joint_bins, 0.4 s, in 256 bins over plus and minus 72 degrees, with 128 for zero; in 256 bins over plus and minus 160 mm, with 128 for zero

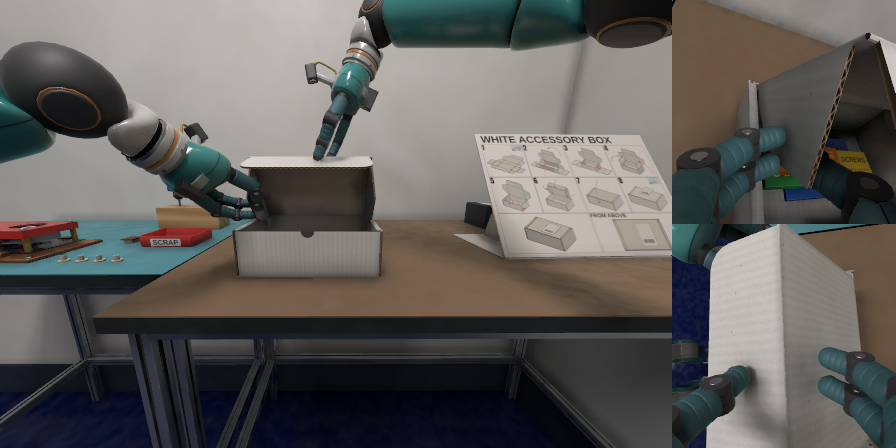R joints 116 36 -57 59 -76 92 -127, 596 25 1001, -9 41 -91, 100 0 -10, 50, tips 0 -34 145, 12 33 147, -12 33 147. L joints 57 59 -24 126 -144 65 -25, 587 149 913, 77 -35 -53, -18 -92 35, 0, tips 0 8 146, 12 -6 146, -12 -9 146. Torso joints 388. Base. Head 0 12. Camera 189 0 966, 98 0 -21, 0 -100 0

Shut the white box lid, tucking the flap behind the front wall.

128 128 128 128 128 128 128 101 128 128 128 128 128 128 128 128 128 128 128 128 128 127 128 128 0 128 128 128 128 128 128 128 128 128 128 128 128 128 128 128
